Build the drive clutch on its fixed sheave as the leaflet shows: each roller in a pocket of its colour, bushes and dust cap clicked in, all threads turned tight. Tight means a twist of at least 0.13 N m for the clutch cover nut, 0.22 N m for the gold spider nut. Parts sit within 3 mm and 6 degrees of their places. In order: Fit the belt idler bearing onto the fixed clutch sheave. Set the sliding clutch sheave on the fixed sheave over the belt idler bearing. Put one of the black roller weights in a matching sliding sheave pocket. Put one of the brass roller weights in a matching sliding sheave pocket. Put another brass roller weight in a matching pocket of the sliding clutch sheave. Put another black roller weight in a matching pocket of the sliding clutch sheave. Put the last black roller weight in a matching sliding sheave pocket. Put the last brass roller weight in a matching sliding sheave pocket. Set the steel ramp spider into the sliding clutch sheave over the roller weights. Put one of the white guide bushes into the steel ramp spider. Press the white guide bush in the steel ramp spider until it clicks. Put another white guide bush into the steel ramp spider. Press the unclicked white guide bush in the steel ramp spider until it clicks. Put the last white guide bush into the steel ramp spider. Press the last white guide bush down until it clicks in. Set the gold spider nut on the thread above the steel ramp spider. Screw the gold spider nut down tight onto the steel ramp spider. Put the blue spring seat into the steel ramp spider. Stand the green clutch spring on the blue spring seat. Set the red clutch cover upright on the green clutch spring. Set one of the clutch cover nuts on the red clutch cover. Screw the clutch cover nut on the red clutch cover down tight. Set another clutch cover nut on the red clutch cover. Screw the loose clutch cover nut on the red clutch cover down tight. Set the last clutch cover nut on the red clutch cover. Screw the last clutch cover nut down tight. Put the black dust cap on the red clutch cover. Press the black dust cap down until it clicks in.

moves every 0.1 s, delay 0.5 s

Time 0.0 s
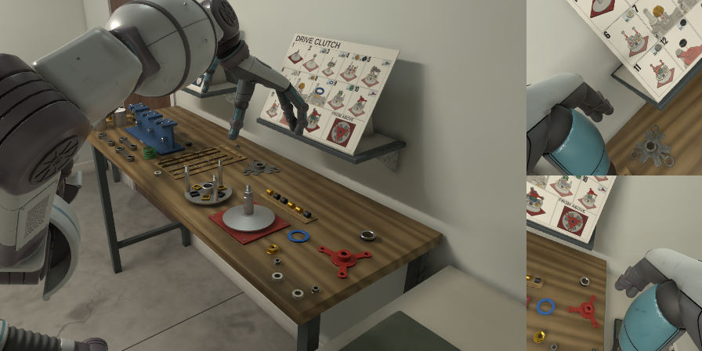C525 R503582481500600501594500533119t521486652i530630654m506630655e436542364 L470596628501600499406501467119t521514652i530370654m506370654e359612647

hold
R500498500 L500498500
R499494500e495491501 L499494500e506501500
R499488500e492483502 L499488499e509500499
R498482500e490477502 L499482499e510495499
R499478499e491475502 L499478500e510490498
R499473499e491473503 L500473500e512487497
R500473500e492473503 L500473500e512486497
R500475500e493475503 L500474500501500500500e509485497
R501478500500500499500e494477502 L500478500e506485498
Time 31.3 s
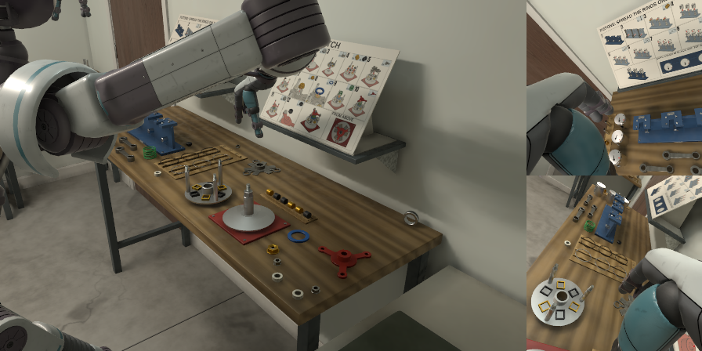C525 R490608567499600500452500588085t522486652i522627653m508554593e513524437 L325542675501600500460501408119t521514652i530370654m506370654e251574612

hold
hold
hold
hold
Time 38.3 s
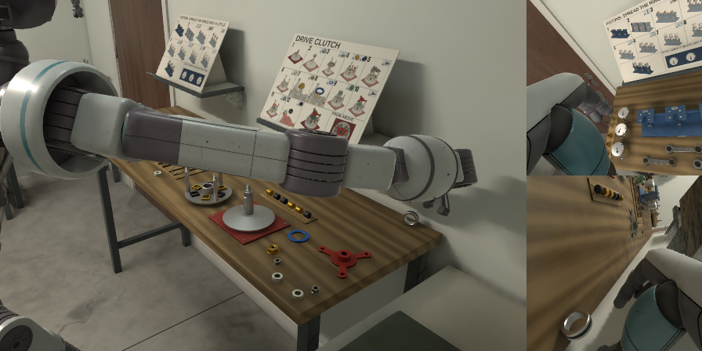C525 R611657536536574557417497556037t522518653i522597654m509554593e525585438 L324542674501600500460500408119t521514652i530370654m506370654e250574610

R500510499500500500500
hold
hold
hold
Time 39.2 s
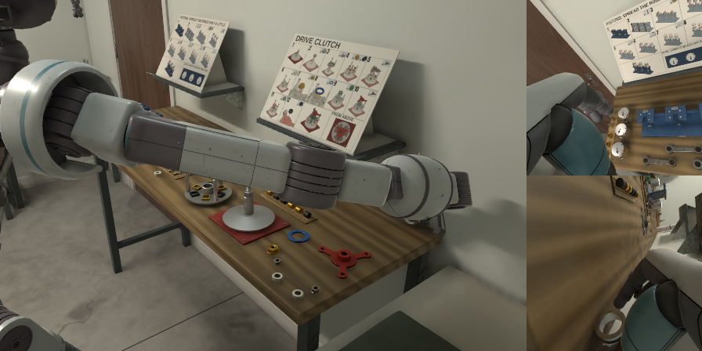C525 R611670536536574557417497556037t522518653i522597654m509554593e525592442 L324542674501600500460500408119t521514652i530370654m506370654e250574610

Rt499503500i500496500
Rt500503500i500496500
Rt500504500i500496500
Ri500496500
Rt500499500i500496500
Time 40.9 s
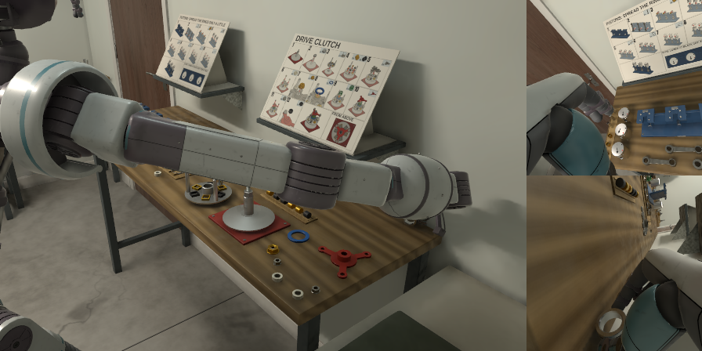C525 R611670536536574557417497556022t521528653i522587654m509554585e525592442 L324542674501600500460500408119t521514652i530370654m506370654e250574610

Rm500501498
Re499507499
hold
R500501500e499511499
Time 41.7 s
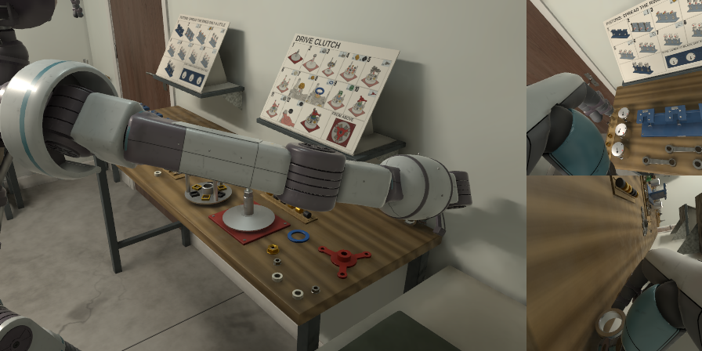C525 R611670537535574557417497556023t521528653i522587654m509555579e524594442 L324542674501600500460500408119t521514652i530370654m506370654e250574610

hold
Re497512499
R501500500e497513500
Re497515501
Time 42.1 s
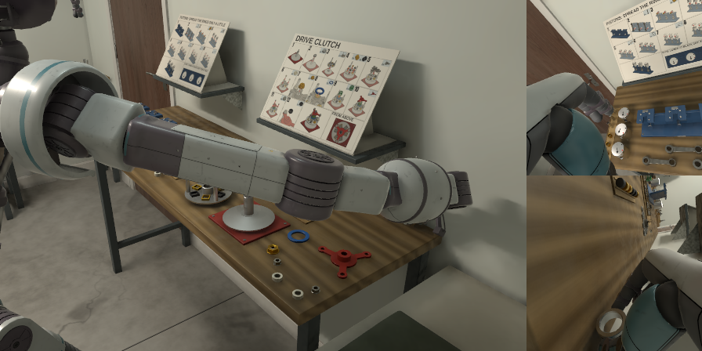C525 R611670537535574557417497556023t521528653i522587654m509555579e524598441 L324542674501600500460500408119t521514652i530370654m506370654e250574610

Re497513501
Re496514502
Re496515502
Re496516503
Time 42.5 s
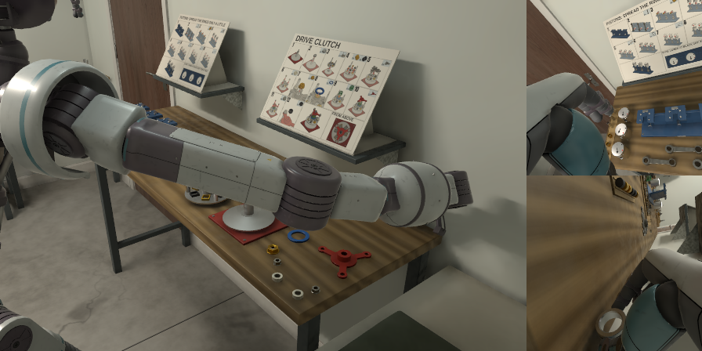C525 R611670537535574557417497556023t521528653i522587654m509555579e522603441 L324542674501600500460500408119t521514652i530370654m506370654e250574610

R500500500e495516504
Re495516505
Re495516505
R500500501e495517506
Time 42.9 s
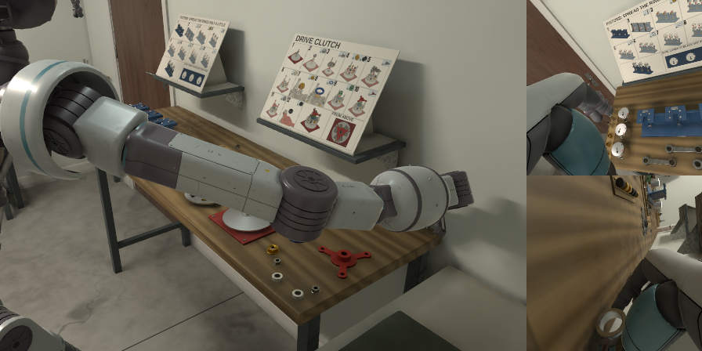C525 R611670536535574557417497556023t521528653i522587654m509555579e521609441 L324542674501600500460501408119t521514652i530370654m506370654e250574610

Re495517507
Re495517509
R501499500e494516510
Re494516511
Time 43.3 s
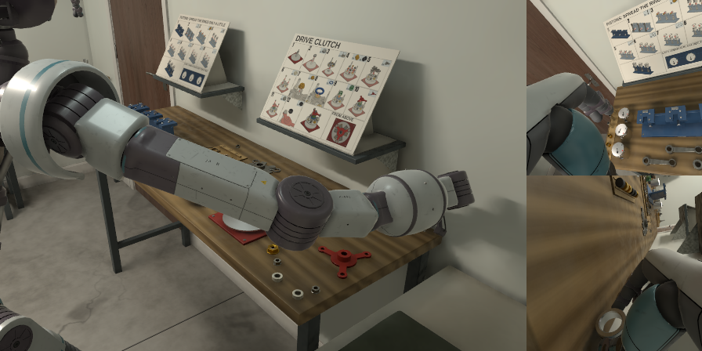C525 R611670536535574557417497555023t521528653i522587654m509555579e519616443 L324542674501600500460500408119t521514652i530370654m506370654e250574610

R500497499e495512507
R499494498e497507502
R497488495e498502493
R495485492499500500500
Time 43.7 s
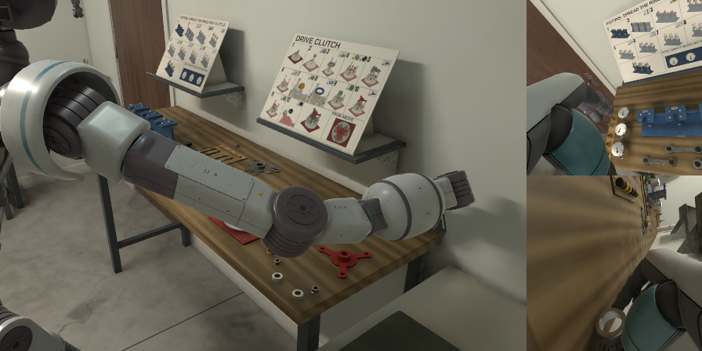C525 R611670536535574557417497555023t521528653i522587654m509555579e517622447 L324542674501600500460500408119t521514652i530370654m506370654e250574610

R492485489498502502500
R490486490498505506500
R488492492497507511500
R488496495496509514500
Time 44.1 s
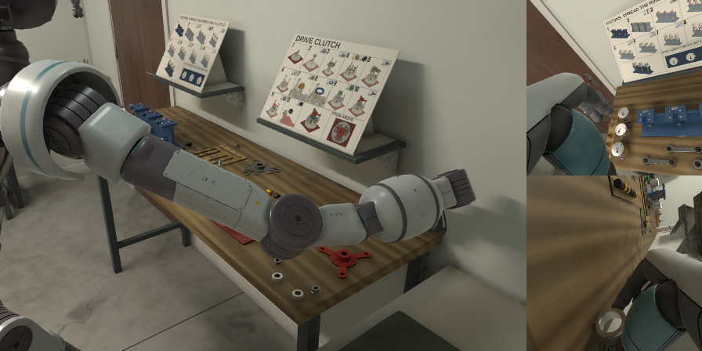C525 R610667535535574557417497556023t521528653i522587654m509555579e515626448 L324542675501600500460500408119t521514652i530370654m506370654e250574610

R488499496495510515500
R488500496494511515500
R488500496495511515500
R488499496495511515500
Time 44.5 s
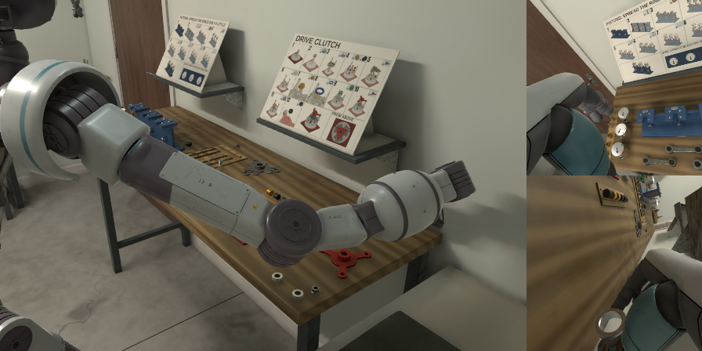C525 R606663531532579552421492561023t521528653i522587654m509555579e514625441 L324542674501600500460500408119t521514652i530370654m506370654e250574610

R488501495495510516500
R489500496495510516500
R489501496495510515500
R489501496495511515500
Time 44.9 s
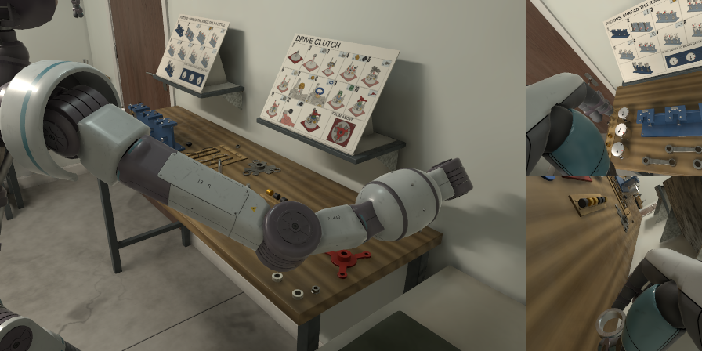C525 R601663530522588542434482573023t521528653i522587654m509555579e514625438 L324542675501600500460500408119t521514652i530370654m506370654e251574610

R489500495495511515500
R489500495495511515500
R489500495495510515500
R489501496495510516500e499496493
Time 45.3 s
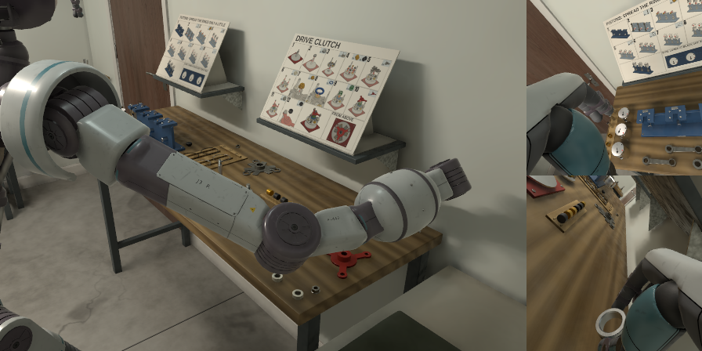C525 R596664527507594533450475583023t521528653i522587654m509555579e513624436 L324542675501600500460500408119t521514652i530370654m506370654e250574610

R489502496494511516500
R489501495494511515500
R489501495495510515500
R489501495495510515500
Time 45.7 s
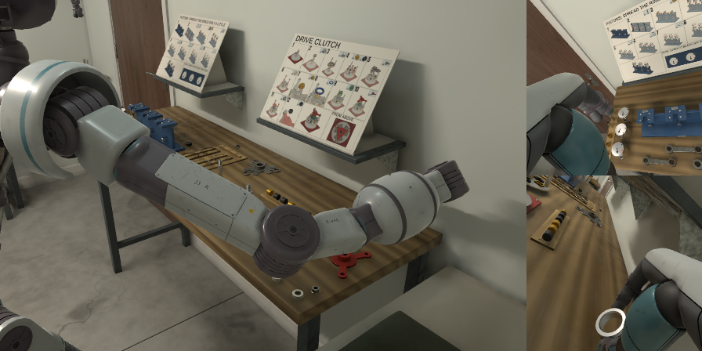C525 R590664525489596525471473592023t521528653i522587654m509555579e512624433 L324542674501600500460500408119t521514652i530370654m506370654e250574610

R489502495495511515500
R489502494495511515500
R489502494495511515500
R489502494495511515500
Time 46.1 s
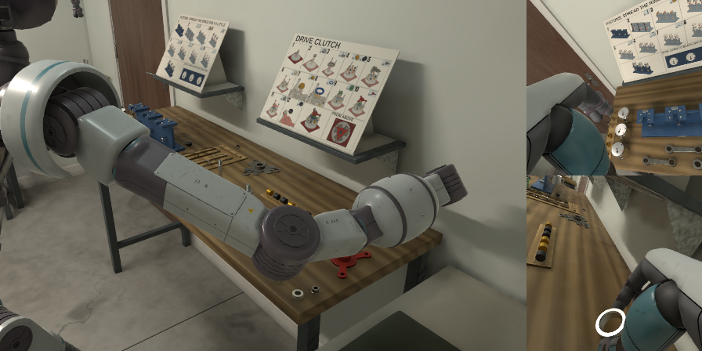C525 R585664523471594520491476597023t521528653i522587654m509555579e512623430 L324542674501600500460500408119t521514652i530370654m506370654e251574610

R489502495494511515500
R489502495495510515500
R490503496496509513500
R492507496496507510500
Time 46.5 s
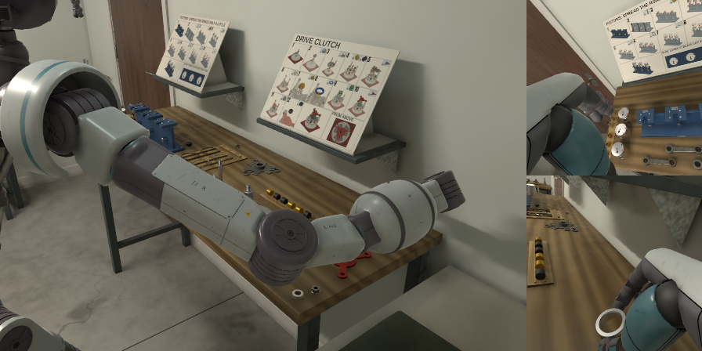C525 R580665521457588519508483598023t521528653i522587654m509555579e510624426 L324542674501600500460500408119t521514652i530370654m506370654e250574610

R496508497498504506500
R498509499
R500511500
R500511500
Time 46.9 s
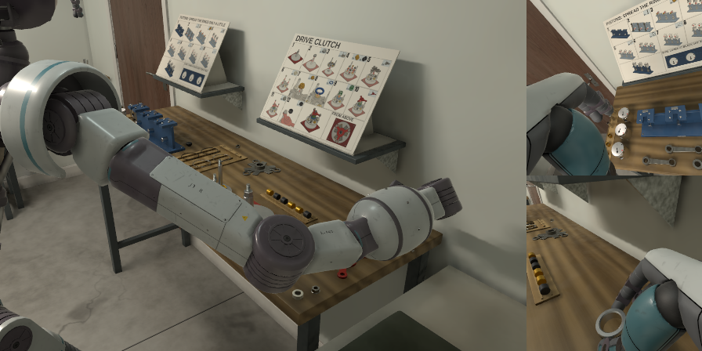C525 R574666519441578520526495596023t521528653i522587654m509555579e508625422 L324542674501600500460500408119t521514652i530370654m506370654e250574610

R500510500
R500510500
R500507500
R500503500499500500500
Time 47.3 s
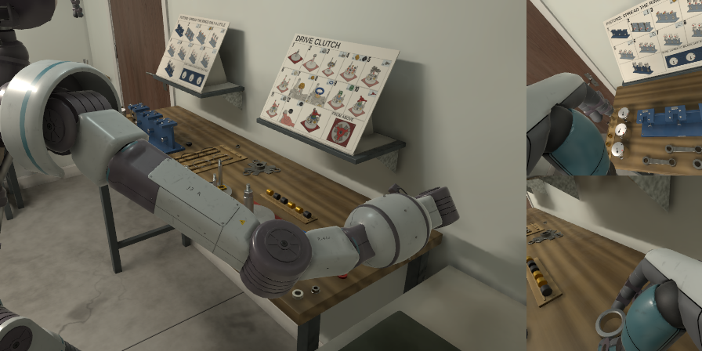C525 R574669518439576521529497596023t521528653i522587654m509555579e507627422 L324542674501600500460500408119t521514652i530370654m506370654e250574610

hold
hold
R500500500
hold
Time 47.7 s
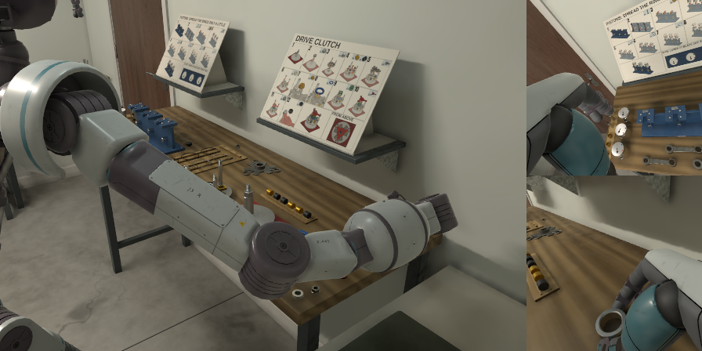C525 R574673518439576521528497596023t523528653i522587654m509555579e507628423 L324542674501600500460500408119t521514652i530370654m506370654e251574610

hold
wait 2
Rt500505499i501495499
Rt500499500i500501500
hold
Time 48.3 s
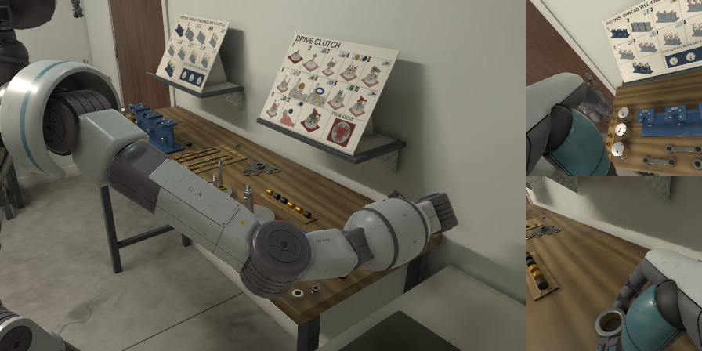C525 R574673518439576520528498596023t522528653i522587654m509555579e507628423 L324542674501600500460500408119t521514652i530370654m506370654e250574610

Rt500499500
Rt500499500i500501500
Rt500498500
Rt499494500i499505500m500500501
Rt499490500i499507500m500499507
Rt498490500m500498509
Rt498491500m500499509
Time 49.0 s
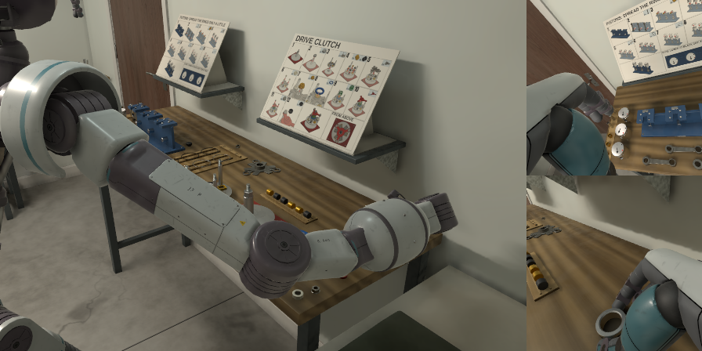C525 R574673518439576520529498596025t523527653i522589655m509555579e507628423 L324542674501600500460500408119t521514652i530370654m506370654e250574610

Rm500500507
hold
Rm500501503
Rt498499500
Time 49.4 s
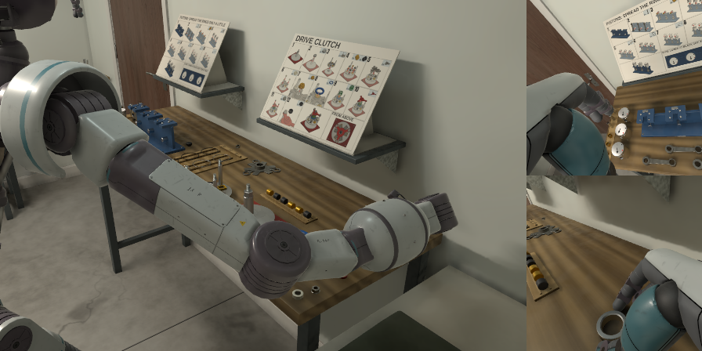C525 R574673518439576520529497596035t522519653i521596655m509554585e507628423 L324542674501600500460500408119t521514652i530370654m506370654e250574610

Rt498500500
R500501500t498501500
Rt498502500
R500495500
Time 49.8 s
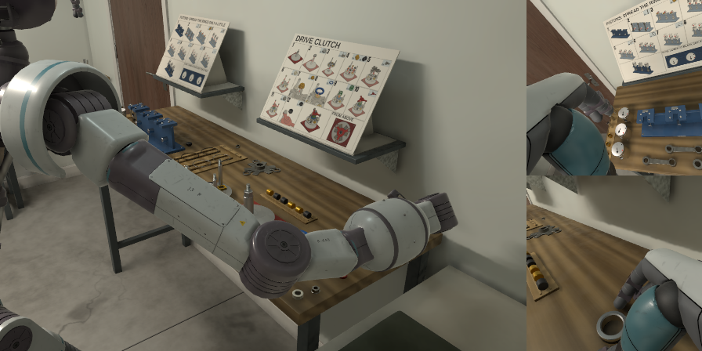C525 R574672518439576520529498596040t522515653i521597655m509554592e507628423 L324542674501600500460500408119t521514652i530370654m506370654e250574610

R500485500t498503500
R500476500t500502500
R499474500t501502500
R499482500
R499492500
R500499500
hold
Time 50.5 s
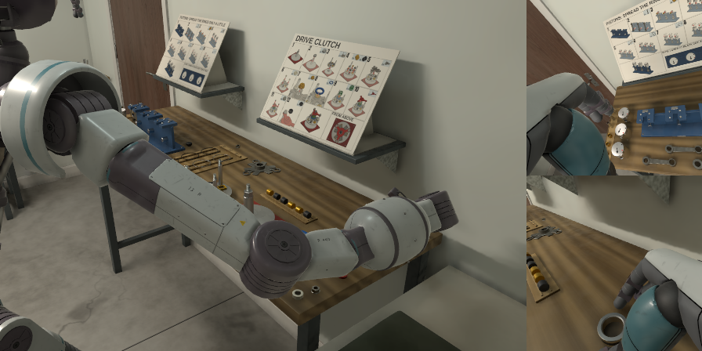C525 R574669518439576520529498596038t520517653i521597655m509555592e508626422 L325542675501600500460500408119t521514652i530370654m506370654e251574610

hold
Rt500499501i501503501m500500502
Rt500491502i503511502m499502517
Rt500480501i507522501m498514541
